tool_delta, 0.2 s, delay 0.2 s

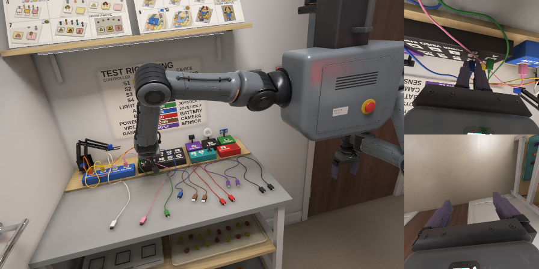R 633 740 1003, 0 100 0, -98 0 -19, 94. L -303 550 1013, -18 61 77, -98 0 -22, 15. Base. Camera 1431, -4 41 91, 99 10 0

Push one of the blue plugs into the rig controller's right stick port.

R500500500 L508500505500500500485 B500500500
